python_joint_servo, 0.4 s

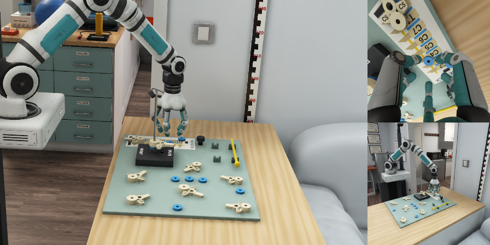R joints -34 41 94 -1 45 35, 538 325 73, 1 -1 -100, 100 0 1, 59, tips 0 -37 146, 35 -11 146, 22 30 147, -22 30 146, -36 -12 147. Torso joints 691. Base. Camera 529 -1547 802, 3 94 -35, 100 -1 6
arm.servo_j([-0.602, 0.707, 1.639, -0.015, 0.791, 0.617])
arm.gripper.move(0.059)
arm.move_thumb(0.000, -0.037, 0.146)
arm.move_index(0.035, -0.011, 0.146)
arm.move_middle(0.022, 0.030, 0.147)
arm.move_ring(-0.022, 0.030, 0.146)
arm.move_little(-0.036, -0.012, 0.147)
torso.move(0.691)
base.move(0.000, 0.000, 0.000)

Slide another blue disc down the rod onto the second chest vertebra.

arm.servo_j([-0.599, 0.723, 1.637, -0.005, 0.779, 0.608])
arm.move_index(0.036, -0.012, 0.146)
arm.move_middle(0.023, 0.031, 0.146)
arm.move_ring(-0.022, 0.031, 0.146)
